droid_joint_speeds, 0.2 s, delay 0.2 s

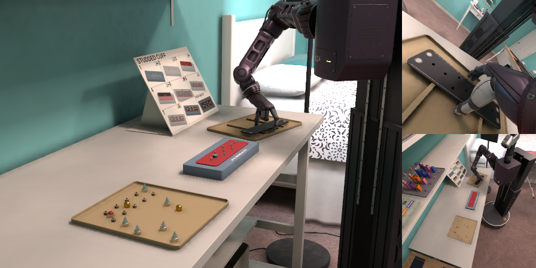R joints 63 101 -118 108 117 -61 -138, 124 -381 19, -2 3 -100, -53 85 4, 70, tips 12 -2 105, 20 80 105, 5 80 105, -9 34 55, -18 33 50. Torso joints 692. Base. Camera 803 1214 475, -25 -93 -27, -96 26 0

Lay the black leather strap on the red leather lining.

[0.00, 0.00, 0.00, 0.00, 0.00, 0.00, 0.00, 0.35, -0.001, 0.051, 0.001, 0.000, -0.062, 0.004, -0.001, -0.063, -0.004, 0.000, 0.000, 0.000, 0.000, 0.000, 0.000, 0.000, 0.000, 0.000, 0.00]
